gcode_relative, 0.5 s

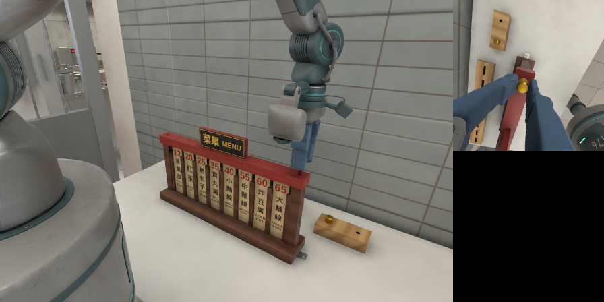R 549 -95 270, -3 0 -100, -96 -29 3, 21. Base. Camera 102 -425 534, 54 74 -40, 80 -60 0

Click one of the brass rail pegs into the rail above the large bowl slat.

G91 G1 X0.9 Y0.6 Z-21.9 A-0.3 B1.0 C-0.1 S0.5
